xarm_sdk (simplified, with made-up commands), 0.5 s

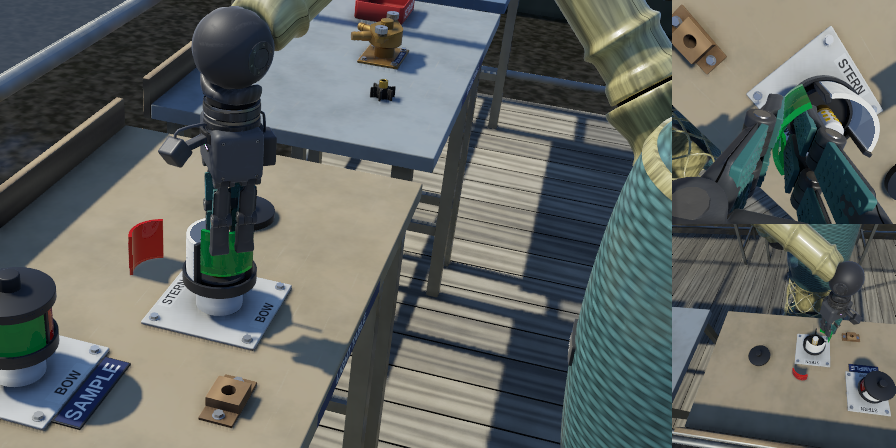R 614 27 138, 0 0 -100, 58 -82 0, 13. Camera 272 935 722, 20 -84 -50, -96 -27 8
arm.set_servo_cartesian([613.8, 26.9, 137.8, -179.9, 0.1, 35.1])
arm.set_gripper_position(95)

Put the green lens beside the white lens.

arm.set_servo_cartesian([622.3, 13.5, 113.0, -179.8, 0.1, 35.1])
arm.set_gripper_position(60)
